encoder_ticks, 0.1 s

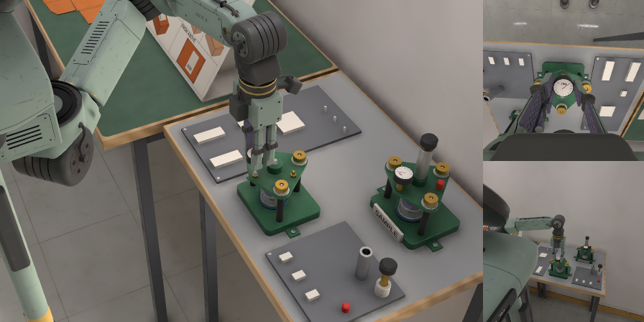R joints -41 112 65 120 -121 -99 95, 550 -158 157, 0 0 -100, 1 100 0, 34. Torso joints 590. Base. Camera 64 -927 1005, 37 62 -69, 86 -50 1
1582,3317,2788,3410,668,921,3124,34,590,0,0,2048

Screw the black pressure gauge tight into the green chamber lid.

1581,3314,2791,3413,672,923,3123,28,591,0,0,2048
